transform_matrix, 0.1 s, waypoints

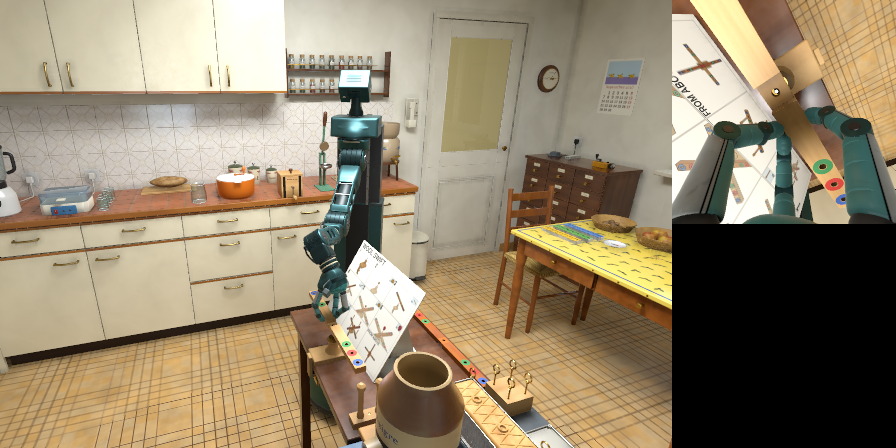R 674 46 896, 6 3 -100, -50 -87 -5, 19, tips 0 -9 145, 31 18 153, -8 5 147. Base. Camera 1755 281 1599, -92 -20 -34, -21 98 0
matrix: 0.865 -0.499 0.059 0.674 -0.501 -0.865 0.025 0.046 0.038 -0.051 -0.998 0.896; gripper: 0.019; thumb: 0.000 -0.009 0.145; index: 0.031 0.018 0.153; middle: -0.008 0.005 0.147
base: 0.000 0.000 0.000

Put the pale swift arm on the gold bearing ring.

matrix: 0.866 -0.495 0.072 0.675 -0.498 -0.866 0.037 0.046 0.044 -0.068 -0.997 0.897; gripper: 0.005; thumb: 0.000 -0.003 0.141; index: -0.006 -0.003 0.133; middle: 0.009 -0.005 0.133
